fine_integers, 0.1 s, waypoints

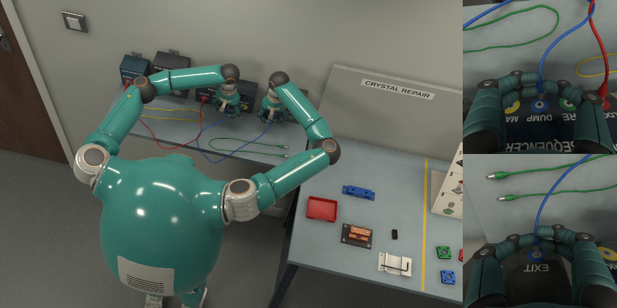R 489 -265 89, 1 1 -100, -3 100 1, 2, tips 0 -15 130, 12 3 132, -12 5 132. L 477 -96 92, 2 0 -100, 12 99 0, 3, tips 0 11 129, 12 -9 130, -12 -9 130. Base. Camera -660 -280 1650, 52 7 -85, 22 -97 6
48937,-26483,8919,-518,31341,129,181,0,-1524,12992,1152,284,13198,-1151,452,13205,47667,-9630,9179,1954,31189,-46,277,0,1092,12859,1151,-877,12989,-1152,-914,13007,0,0,0

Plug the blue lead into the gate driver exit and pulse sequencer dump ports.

48851,-26565,9057,-509,31336,131,0,0,1022,11022,1151,-1788,11532,-1151,-1802,11561,47685,-9642,9166,2038,31145,-79,0,0,-1101,11140,1151,994,11732,-1152,1074,11672,19,0,-6
